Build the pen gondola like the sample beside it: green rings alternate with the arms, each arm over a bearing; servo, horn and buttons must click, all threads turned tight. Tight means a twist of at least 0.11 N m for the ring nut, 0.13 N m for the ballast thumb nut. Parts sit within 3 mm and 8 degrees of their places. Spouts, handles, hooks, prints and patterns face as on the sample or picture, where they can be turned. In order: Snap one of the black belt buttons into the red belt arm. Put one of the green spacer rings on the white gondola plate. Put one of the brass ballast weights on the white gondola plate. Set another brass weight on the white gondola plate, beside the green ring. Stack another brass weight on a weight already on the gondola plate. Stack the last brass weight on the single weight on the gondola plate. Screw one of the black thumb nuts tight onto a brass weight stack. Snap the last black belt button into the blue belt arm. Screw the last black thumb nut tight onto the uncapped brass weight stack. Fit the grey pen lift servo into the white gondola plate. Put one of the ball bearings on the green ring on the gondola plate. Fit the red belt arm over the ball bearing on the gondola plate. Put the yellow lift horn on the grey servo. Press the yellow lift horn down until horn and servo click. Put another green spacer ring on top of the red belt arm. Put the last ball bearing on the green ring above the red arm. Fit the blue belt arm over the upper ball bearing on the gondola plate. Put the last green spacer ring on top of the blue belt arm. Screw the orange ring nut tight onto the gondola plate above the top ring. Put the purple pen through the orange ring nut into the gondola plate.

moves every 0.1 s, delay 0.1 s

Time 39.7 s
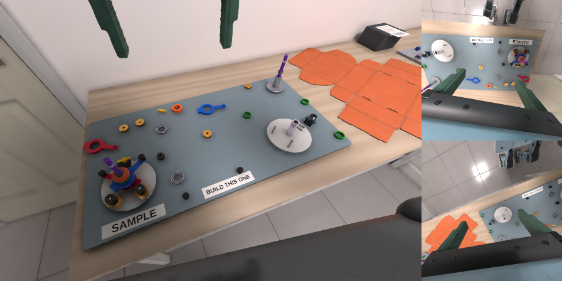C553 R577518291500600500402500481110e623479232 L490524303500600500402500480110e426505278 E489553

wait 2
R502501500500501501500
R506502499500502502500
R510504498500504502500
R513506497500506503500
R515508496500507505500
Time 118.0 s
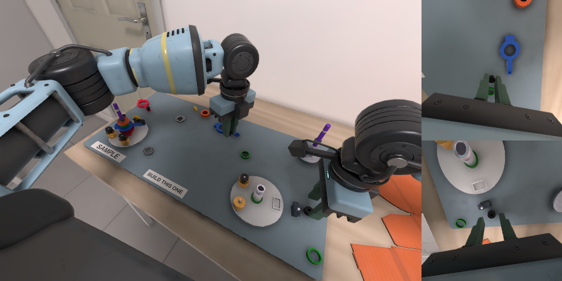C547 R556593287501600500533499594033e619544243 L517590345499600499574501568014e446540322 E522547

L512508514501483499500
L503503505501494500500
hold
L500500500
R500501500 L500501500
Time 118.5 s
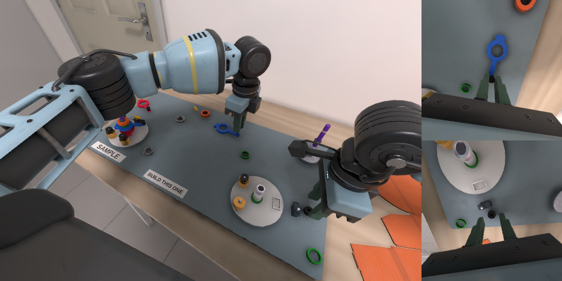C547 R556593287501600500533499594033e619544243 L522592350500600501558500582014e450541321 E522547

R500506500 L500504499
R500512500500499501500 L500507498
R501516500 L500509499
R501515500500500500476 L500509500
R500509500 L500507500
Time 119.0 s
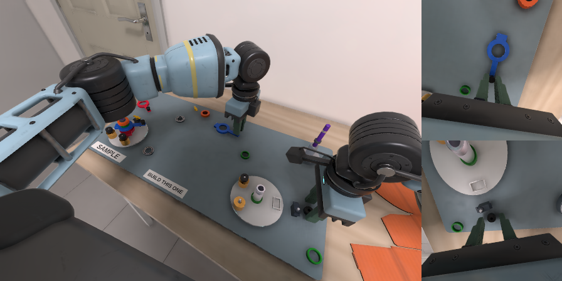C547 R556599287500600500533500595032e620547242 L522596350500600501558500582014e450543321 E522547

L500504500
L500502500
hold
hold
hold
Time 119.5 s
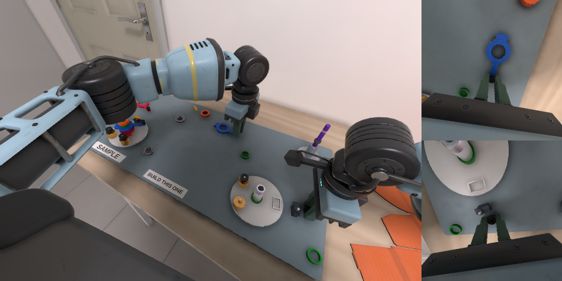C547 R556600287501600500533500595018e620548243 L522597350500600501558500582014e450543321 E522547

hold
R499487500500491500500 L500503500
R496475500500481500500 L500506500
R488469501500473500500 L500508499
R480471502500468500500 L500511499
R473475503500466500500e481484521 L500514499
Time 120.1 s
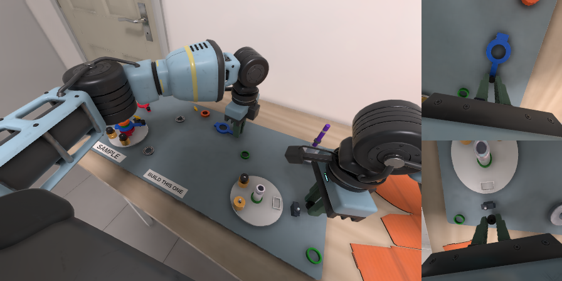C547 R553590288500600501502499600018e617542247 L522598350500600501558499582014e450544322 E522547

R468481503500465500500e478487523 L500516500
R465487503500465500500e475492524 L499516500
R463492504499465500500e473494524
R462496505499465500500
R462500505500465500500
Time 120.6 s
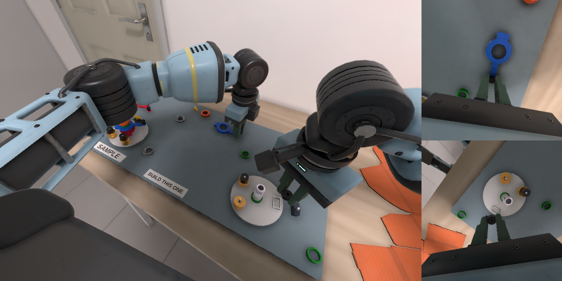C547 R534581289501600500440501580018e603537260 L522599350501600501558499582014e450545322 E522547

R463505504500465501500
R467509504500465501500
R476513503500465501500
R486514503500468500500
R494509502500480500500
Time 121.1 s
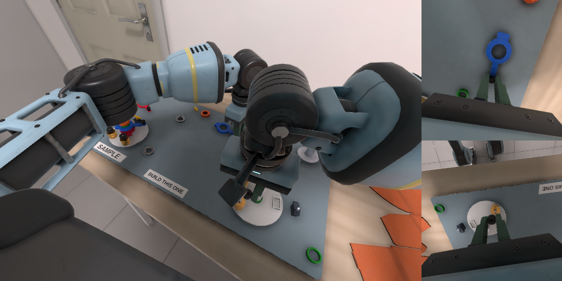C547 R518586290501600500404501527018e590541267 L522599350501600501558499582014e451545322 E522547

hold
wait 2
R501501502500500500500
hold
L499509500
L499502500
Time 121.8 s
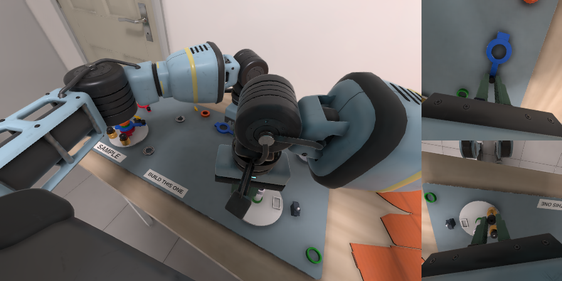C547 R517587290501600500401501516018e590542268 L522599350501600501558499582014e450545322 E522547

L499497500499500501510
L499497500500500501509
hold
L500499500
hold
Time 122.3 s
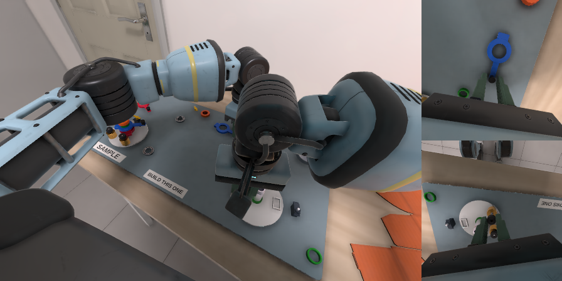C547 R517587290501600500401501516018e590541267 L522598350500600501558500582023e451544321 E522547

L500500500
L500493498497497499500
L502481495493492497500
L505473485487486496478e499491500
L509475470481480495500e499495501
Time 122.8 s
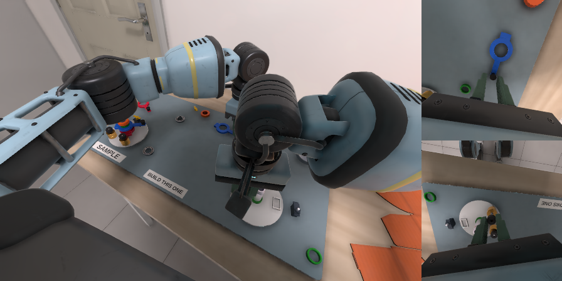C547 R517587290501600500401501516018e590541267 L523592348503600494551504586021e450542321 E522547

L512482459478477496500
L513490454476476498500
L513497452474477499500
L513502453473478500500
L512507455473479503500e495523499
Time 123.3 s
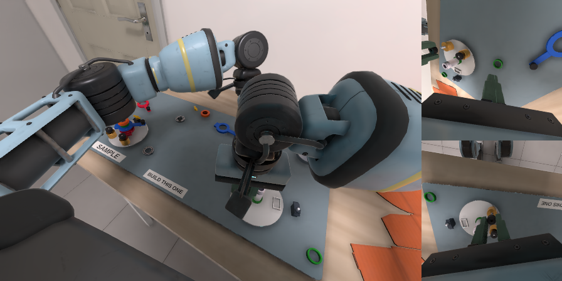C547 R517587290501600500401501516018e590541267 L529585325519588457513541590000e447549321 E522547

L512513458472480505500
L510516466472482506500
L506517478471483507500
L504513489477487506500
L501507496489494503500
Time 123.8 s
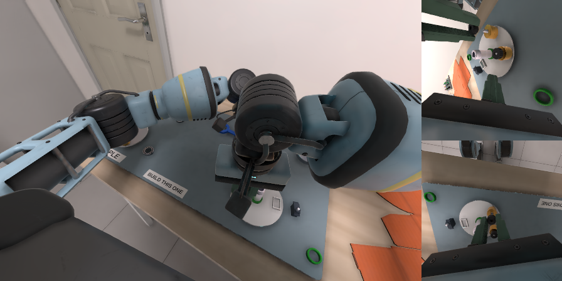C547 R517587290501600500401501516018e590541267 L534593308532560426480580557000e446564319 E522547

hold
L500500500
hold
R500502500
R500505501501500500500
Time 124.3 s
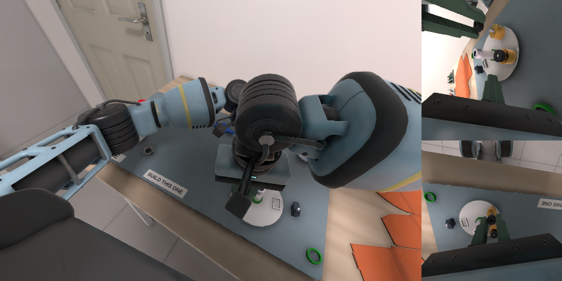C547 R517587290501600500401501516018e590541267 L534594307533557424478582552000e446565319 E522547

R499507501
R499508500
R500508500
R500507500
R500505500
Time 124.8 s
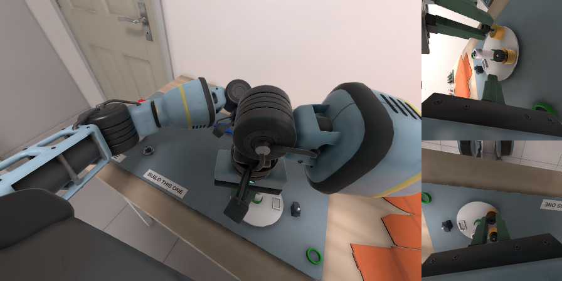C547 R517591290501600501401501516018e590544267 L534594307533557424478582552000e446565319 E522547

R500503500
hold
hold
R500500500500524500500 L501502496
R500501500500548500500 L502504493
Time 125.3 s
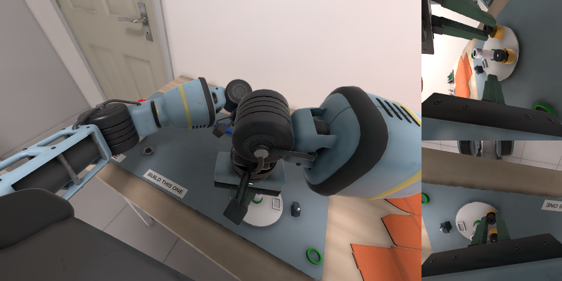C547 R517592290501600501404501529018e590544267 L535594306533557424478582552000e446565319 E522547

R500501500500556501500e502498499 L502506493
R500501500500557501500 L502506494
R500501500500558500500 L501505497
R500501500500558500500 L501504499
R500501500500558500500
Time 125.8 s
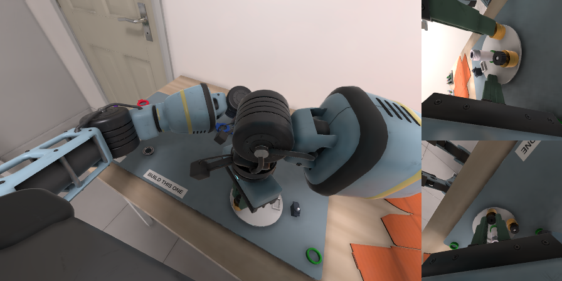C547 R517592290501600500479500598018e590544267 L535596304533557424478582552000e446567318 E522547

R500501500500558500500
R500501500500557500500
R500501500500557500500
R500501501500558500500
R500501501500558500500
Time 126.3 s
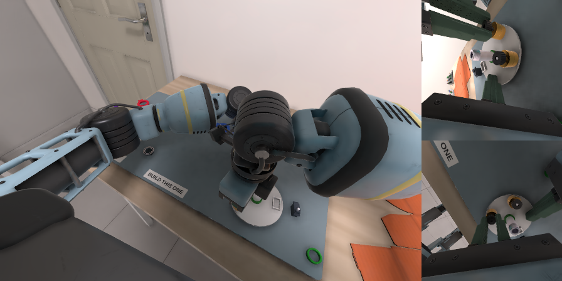C547 R517592290501600500576499565018e590545267 L536596304533557424478582552000e446567318 E522547

R500501501500558500500e498497501
R500501501500558500500
R500501501500557500500
R500501501500557500500
R500501501500558500500
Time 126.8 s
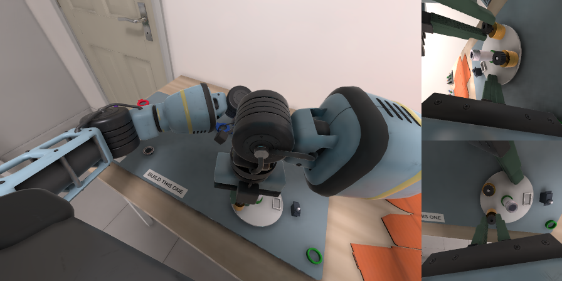C547 R516592290501600500589499454018e590544267 L536596304533557424478582552000e446567318 E522547

R500501501500558500500
R500501501500558500500
R500501501500555500500
R501501501500543500500
R501501501500528500510
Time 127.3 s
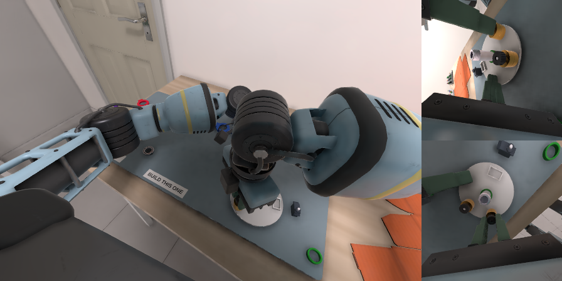C547 R516592290501600501521500402018e590545267 L536596304533557424478582552000e446567318 E522547

R501501501500515500509
R501501501500506500500
R500500500
R500500500500496500500
R500500500500475500500
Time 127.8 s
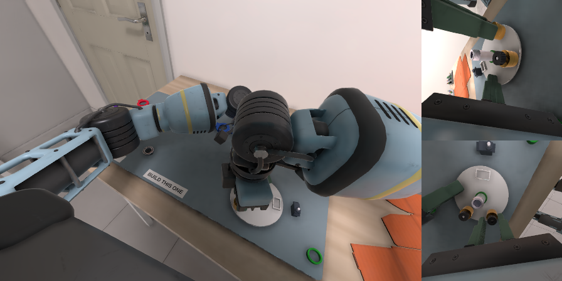C547 R517592290501600500510500400027e590545267 L535596304533557424478583552000e446567318 E522547

R500500500500453500500
R500500500500442500500e500496500
R500500500500440500500
R501500500500440500500
R501500500500441500500
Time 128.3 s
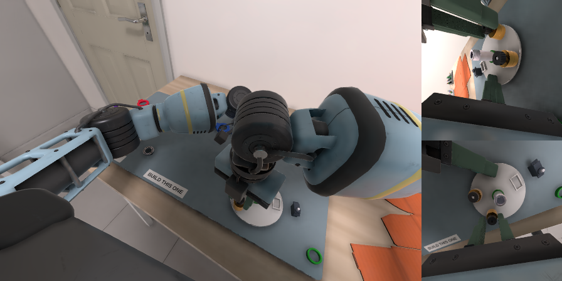C547 R517592290501600500589499455027e590544267 L536596304533557424478582552000e446567318 E522547

R500500500500441500500
R500500500500440500500
R500500500500440500500
R501500500500440500500
R500500500500440500500
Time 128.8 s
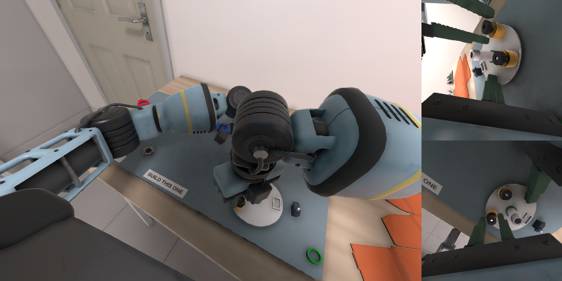C547 R517592290501600501580498560027e590545267 L536596304533556424478583552000e446567318 E522547

R500500501500441500500e500496500
R500500501500441500500
R501500500500440500500
R500500500500440500500
R500500500500441500500
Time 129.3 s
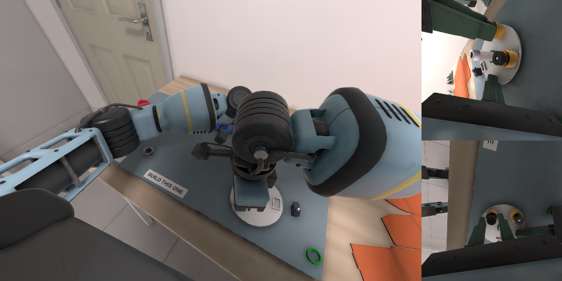C547 R517592290501600501482499598027e590544267 L536596304533557424478583552000e446567318 E522547

R500500500500441500500
R501500500500440500500
R500500500500440500500
R500501500500441500500
R500501500500441500500e500497500
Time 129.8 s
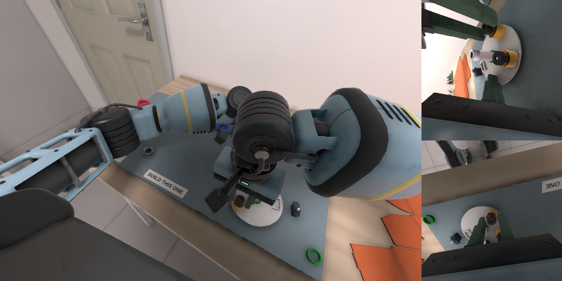C547 R517592290501600501404501527027e590545267 L536596304533557424478583552000e446567318 E522547

R500500500500440500500
R500499500500440500500
R500500500500443500500
R501500500500457500500
R501500500500472500481
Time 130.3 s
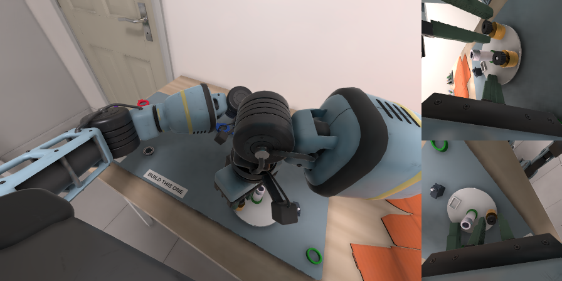C547 R517592290501600501426501433027e590544267 L536596304533556424478583552000e446567318 E522547

R500500500500485500500
R500501501500494499500
hold
R500500500500500500500
hold
